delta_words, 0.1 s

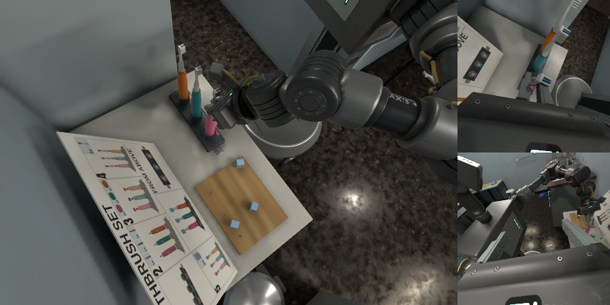R 76 212 689, 68 35 -64, -69 5 -72, 110. L 27 532 310, -45 81 38, 65 1 76, 12. Base. Camera 1500, 11 93 34, 99 -12 0

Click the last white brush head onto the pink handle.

R right 0 L down 2 close 12 B500500500
